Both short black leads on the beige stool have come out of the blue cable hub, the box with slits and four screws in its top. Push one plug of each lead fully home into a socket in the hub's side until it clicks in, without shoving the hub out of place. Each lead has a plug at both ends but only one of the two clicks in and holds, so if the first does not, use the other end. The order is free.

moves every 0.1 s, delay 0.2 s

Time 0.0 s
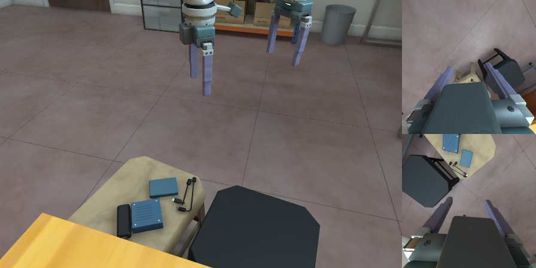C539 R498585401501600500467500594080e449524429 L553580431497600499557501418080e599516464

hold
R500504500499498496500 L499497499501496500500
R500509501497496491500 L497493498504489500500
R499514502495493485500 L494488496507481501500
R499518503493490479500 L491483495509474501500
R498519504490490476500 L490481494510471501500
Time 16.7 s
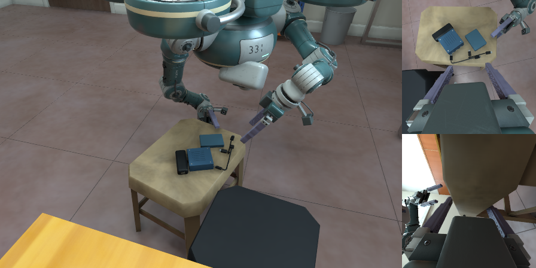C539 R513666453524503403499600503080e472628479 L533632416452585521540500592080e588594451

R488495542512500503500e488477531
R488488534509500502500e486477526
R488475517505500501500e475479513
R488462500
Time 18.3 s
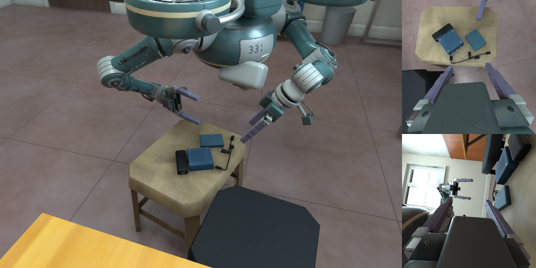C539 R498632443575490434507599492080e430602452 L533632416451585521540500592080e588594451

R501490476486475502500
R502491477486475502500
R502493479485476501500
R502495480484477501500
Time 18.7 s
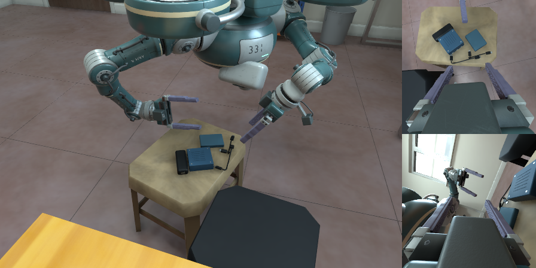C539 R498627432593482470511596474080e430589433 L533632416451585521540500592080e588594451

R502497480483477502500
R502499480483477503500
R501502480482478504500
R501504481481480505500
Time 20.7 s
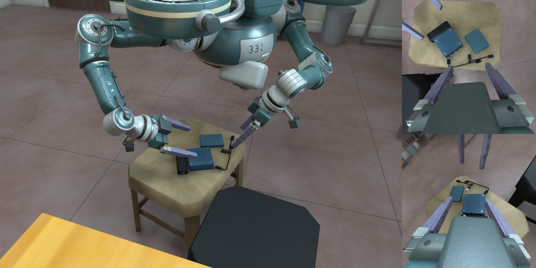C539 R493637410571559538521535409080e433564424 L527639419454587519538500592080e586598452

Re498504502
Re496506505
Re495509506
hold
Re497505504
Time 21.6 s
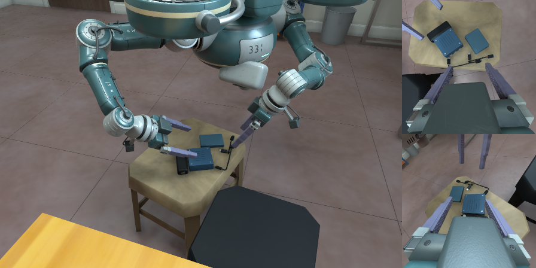C539 R493637410571559538520535409080e431567427 L527639419454587519538500592080e586598452

R500501500499500501500 L499501500500500499460
R500503500496500502500 L497504501501500499460
R498507501493500505500 L495506502503500498460
R497509501490500507500 L493508503504500498500
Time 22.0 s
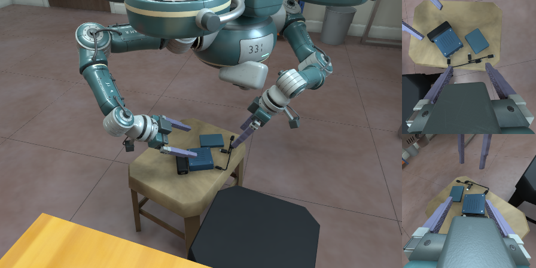C539 R493637410571559538520534408080e430570428 L527639419455587519538500592080e586598452

R497510501488501509500 L491509504504500498460
R497511501487501510500 L491510504504500497462
R497511501486500510500 L491510504504500497500
R497510501486500509500 L491510504504500497500
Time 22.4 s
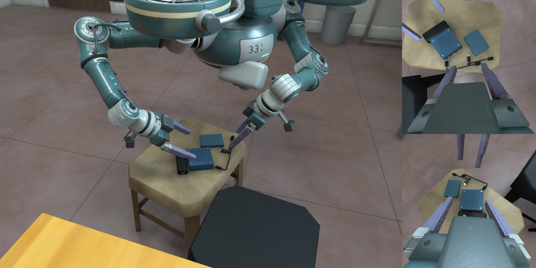C539 R492640410565570529517524404080e429566431 L525642420457587523538494592057e582598451

R498510500487500508500e499493507 L491510504504500498500
R499512500489500508500e499499504 L491510503504500498500
R502512500491501506500e501501499 L491509503504500498500
R504512501 L493508503503500498500
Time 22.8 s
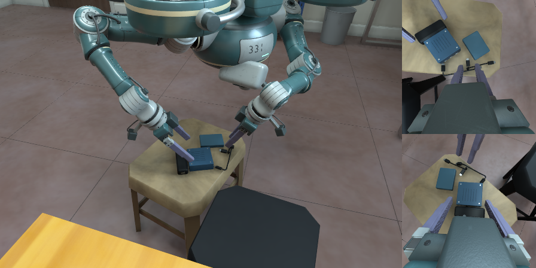C539 R491645411555582514515507401080e428562435 L521647422461587529538487592028e576598450

R505510501499500501500 L495505502502500498500
R503506501 L497503501
R502503500 L499501500501500500500
L500501500
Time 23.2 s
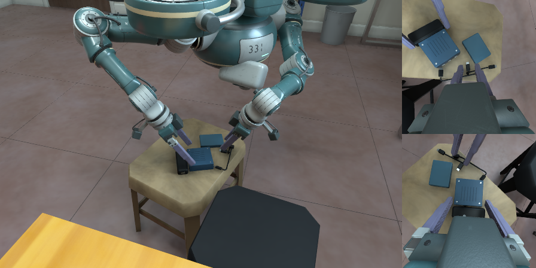C539 R492650411550586507514500401080e428563434 L518650423463587533537482591028e571598450

hold
hold
R501502501 L501502500500499500497
R503504501 L502504499499499500500
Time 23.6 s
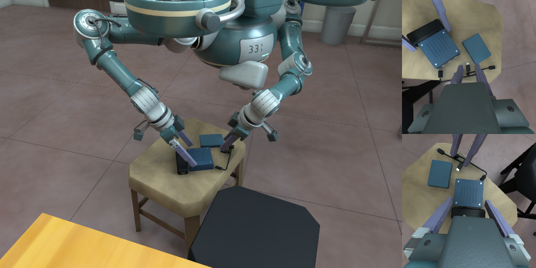C539 R493651411550586507514500401080e429563433 L517650423463587534537481591028e570597450

R505506501 L504506498
R505507501 L505507498499499500497
R505507501 L504508499
R505508501500499500500 L502508500499500500497
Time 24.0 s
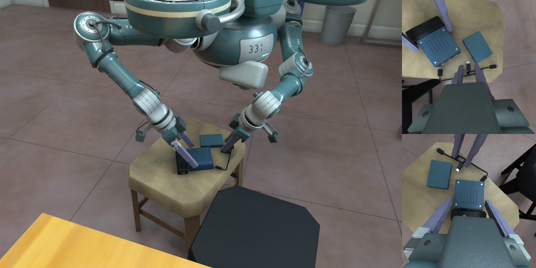C539 R494652412550586507514500401080e429564431 L518652423463587532536482591022e571598450

R504508501 L499508501
R504508501 L497508502
R504506501 L497507502
R503505500 L498505502
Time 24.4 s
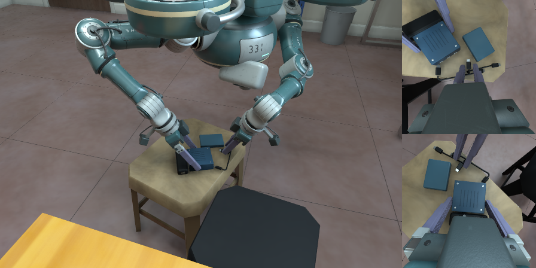C539 R496656412550586508515500401080e430567429 L519656423463587531536483592019e571600451

hold
R500501500
hold
R500500500500500500497 L500500500500500500497
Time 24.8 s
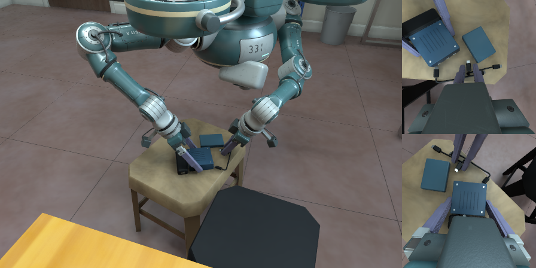C539 R497658412550586508515500401080e430569428 L518657424463587531536483592019e571601451

R500500500500500500496 L500500500500500500496
hold
hold
L500500500500500500497
hold
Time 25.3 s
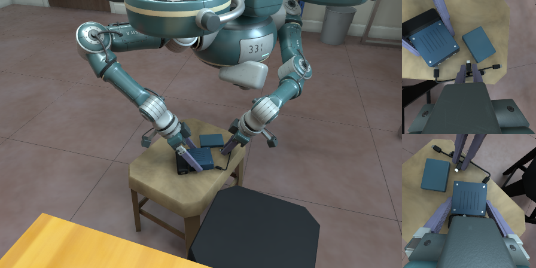C539 R497658412550586508515500401078e430569428 L518657423463587531536483592015e571601451

R500500500500500500496 L500500500500500501497
R500500500500500500509
L500501500498500501500
L500502500496500501500
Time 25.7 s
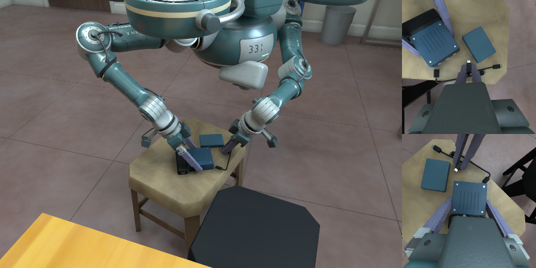C539 R497658412550586508515500401078e430569428 L518657423462587531536483592012e571601451

L501502501494500502496
L501502501493500503509
L501503501493500503500
L501504501493500502500
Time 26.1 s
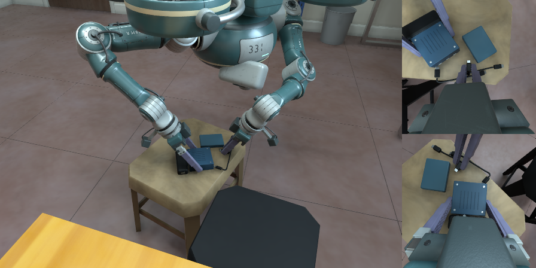C539 R497658412550586508515500401078e430569428 L518658423460588525537490593011e575603452

L501504501494500501500
L500502501
hold
hold
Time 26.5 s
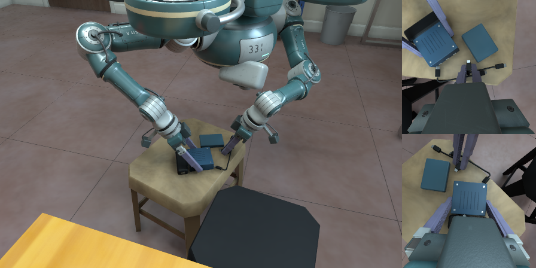C539 R497658412550586508515500401078e430569428 L518658424457589517537500593012e580606455

hold
hold
R500500500500500500490 L500501501500500500490
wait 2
L500500501
L498497501
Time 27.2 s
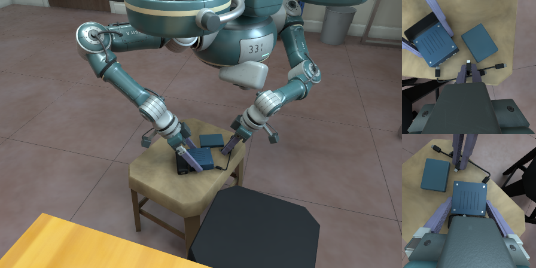C539 R497658412550586508515500401078e430569428 L518658424457589517537500593012e581606455

L497495501500499500500
L495494499500494501500
L494496497500488501500
L494498496500484500500
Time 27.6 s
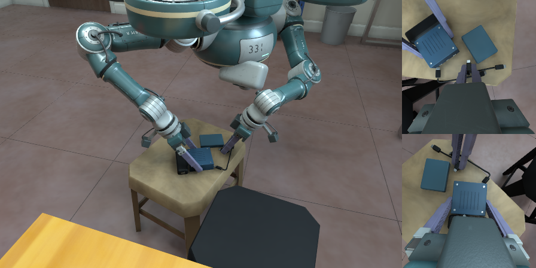C539 R497658412550586508515500401078e430569428 L518657424457589517536500593011e581606455

L494499495500483500500
L494499494500482500500
L494500494500482500500
L495501494500481500500
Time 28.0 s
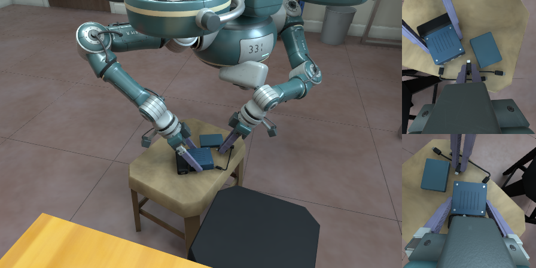C539 R497658412550586508515500401078e430569428 L515656423454588508517500599011e582608457

L495501494500482500500
L496503496500488500500
L497505499
L499504500
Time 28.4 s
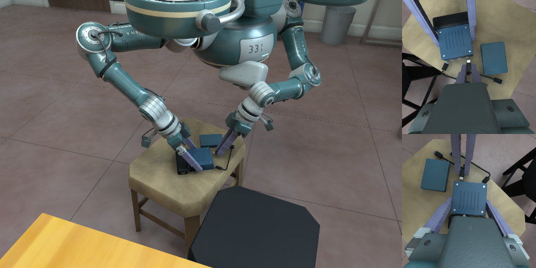C539 R497658412550586508515500401078e430569428 L513656420454588496490500599011e583610459

L499503499
hold
hold
hold
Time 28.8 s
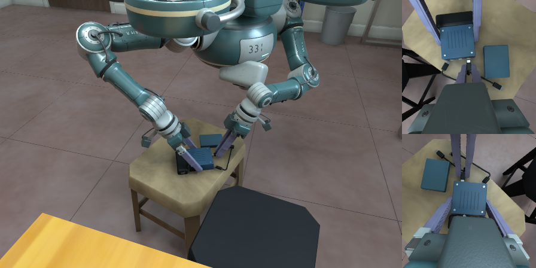C539 R497658412550586508515500401078e430569428 L512658420454588494486500599011e582611459

L500501500
L499501500
L498501500
L496501500
R501500500 L496500500
L497500500500499501500
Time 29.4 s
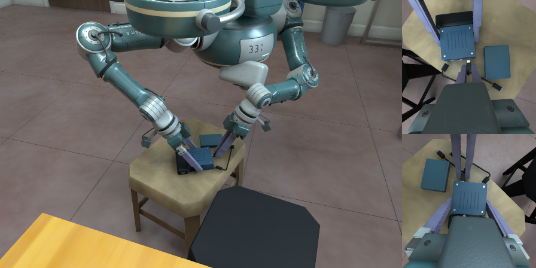C539 R497658412550586508515500401078e430569428 L512658419454589494486500599011e582611459

R502500501 L497501500
hold
hold
R502500500
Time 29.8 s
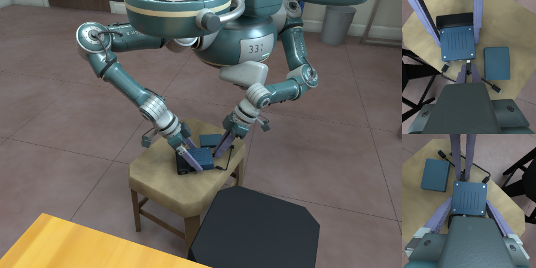C539 R497657412550587508515500401078e430569427 L511658419454588493485500599011e581611459

R503500499 L496500501
hold
R503500498 L496500502
L496500503
R503500497 L496500504
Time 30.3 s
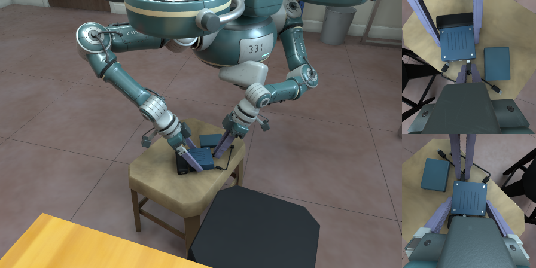C539 R497657412549587508516500401078e430569427 L511658419454589493485500599011e581611459

R504500497
R503500496 L497501504
hold
R503500497 L497501503
